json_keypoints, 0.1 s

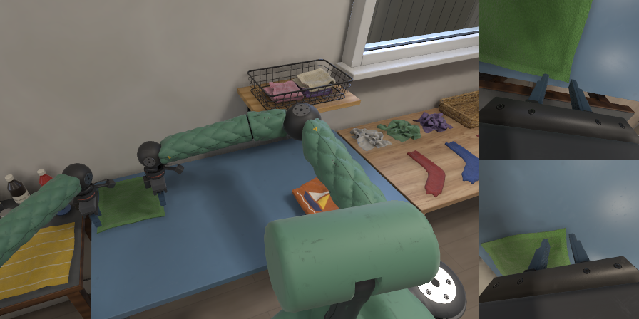R 785 181 865, -1 0 -100, -100 5 1, 39. L 812 416 830, 0 -1 -100, -100 7 0, 41. Base. Camera -73 221 1714, 71 -29 -64, -39 -92 -1
{"right": {"points": [785.8, 181.6, 985.0, 814.5, 179.9, 864.8, 755.7, 182.7, 865.2]}, "left": {"points": [812.2, 417.4, 949.9, 782.1, 418.1, 829.9, 842.5, 413.7, 830.0]}, "base": [0.0, 0.0, 0.000]}

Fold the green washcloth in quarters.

{"right": {"points": [791.5, 190.4, 955.2, 820.4, 188.7, 835.1, 761.8, 193.1, 835.3]}, "left": {"points": [811.7, 415.6, 941.3, 781.6, 417.1, 821.3, 841.9, 412.3, 821.3]}}
